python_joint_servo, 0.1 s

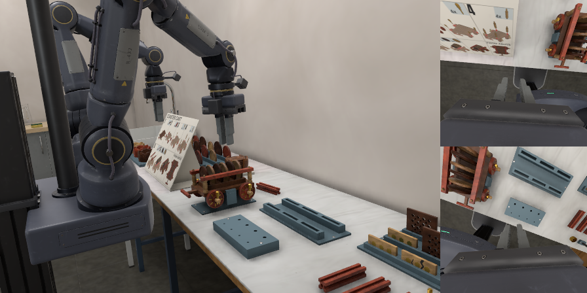R joints 4 11 20 114 -27 63 3, 373 -183 261, 1 -1 -100, 46 -89 1, 14. L joints 64 -10 59 119 -12 65 0, 319 264 292, 0 0 -100, -1 -100 0, 26. Torso joints 563. Base. Camera -44 -1048 440, 41 89 -20, 90 -43 -8
right.servo_j([0.068, 0.196, 0.350, 1.998, -0.468, 1.095, 0.046])
right.gripper.move(0.014)
left.servo_j([1.111, -0.178, 1.033, 2.071, -0.216, 1.141, -0.001])
left.gripper.move(0.026)
torso.move(0.563)
base.move(0.000, 0.000, 0.000)

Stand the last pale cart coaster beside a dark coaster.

right.servo_j([0.120, 0.085, 0.304, 2.036, -0.419, 1.125, 0.084])
